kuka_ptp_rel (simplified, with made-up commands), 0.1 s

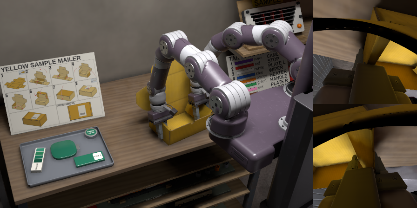R joints -20 59 36 56 8 45 13, 417 -35 887, -30 -1 -95, 1 -100 0, 46. L joints -1 74 1 89 0 32 1, 420 180 874, -29 0 -96, -1 -100 0, 13. Torso joints 868. Base. Camera -667 990 2050, 65 -46 -60, -56 -83 3

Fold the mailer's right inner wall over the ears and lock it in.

R: PTP_REL {A1 0.23, A2 0.35, A3 -0.07, A4 -0.18, A5 0.02, A6 0.13, A7 -0.21}
R: GRIP(43.0)
L: GRIP(10.5)
